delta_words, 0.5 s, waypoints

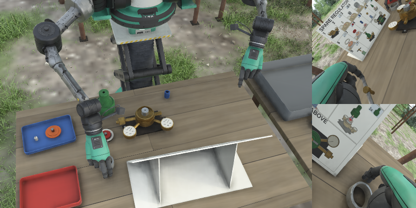R -146 959 525, 0 100 1, 29 0 -96, 81, tips 15 -1 124, 24 95 126, 6 94 126, -10 41 64, -22 40 57. L 382 840 857, 0 100 1, 32 -1 95, 43, tips 15 -8 125, 15 -85 125, 6 -45 63, -10 -43 56, -22 -42 51. Base. Camera 982, 3 76 64, 100 -4 0

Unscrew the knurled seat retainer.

R up 29 close 22t500513500i500490500m500488500r500500502l501500502 L right 0 close 15t501487500i502512500m500500500r500500500l501501500 B500500500
